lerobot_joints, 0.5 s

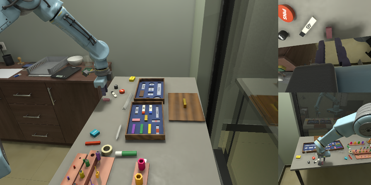R joints -18 56 -17 89 11 44 27, 631 78 52, 0 0 -100, -74 -67 0, 22. Torso joints 506. Camera 241 -637 486, 56 66 -50, 74 -67 -6
{"j1.pos": -18.3, "j2.pos": 56.4, "j3.pos": -17.0, "j4.pos": 89.0, "j5.pos": 11.5, "j6.pos": 44.3, "j7.pos": 26.8, "grip.pos": 31, "t1.pos": 505.8}

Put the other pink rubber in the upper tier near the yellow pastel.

{"j1.pos": -18.5, "j2.pos": 57.9, "j3.pos": -17.7, "j4.pos": 88.9, "j5.pos": 13.9, "j6.pos": 43.1, "j7.pos": 30.2, "grip.pos": 31, "t1.pos": 505.7}
